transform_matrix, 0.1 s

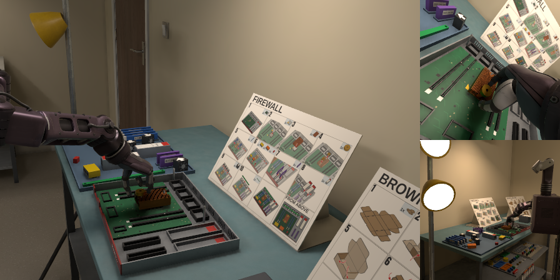R 277 -469 61, -1 0 -100, 88 -48 -1, 23, tips 13 15 104, 13 64 105, 5 36 62, -8 34 55, -18 33 49. Base. Camera -354 -1190 554, 74 58 -34, 63 -78 4
matrix: 0.477 0.879 -0.009 0.277 0.879 -0.477 -0.003 -0.469 -0.007 -0.006 -1.000 0.061; gripper: 0.023; thumb: 0.013 0.015 0.104; index: 0.013 0.064 0.105; middle: 0.005 0.036 0.062; ring: -0.008 0.034 0.055; little: -0.018 0.033 0.049
base: 0.000 0.000 0.000

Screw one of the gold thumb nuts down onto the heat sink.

matrix: 0.477 0.879 -0.010 0.270 0.879 -0.477 -0.003 -0.469 -0.008 -0.007 -1.000 0.060; thumb: 0.013 0.014 0.104; index: 0.012 0.064 0.105; ring: -0.008 0.033 0.055; little: -0.018 0.032 0.050
